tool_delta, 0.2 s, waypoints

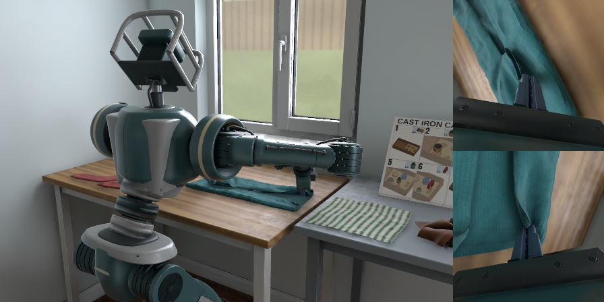R 272 506 1416, 12 83 55, 5 -56 83, 2. L -66 491 1514, 55 83 4, -83 56 -10, 3. Base. Camera 1291, 0 24 97, 100 1 0

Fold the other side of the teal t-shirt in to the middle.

R500498501499500497499 L502505505500501504498 B500500500
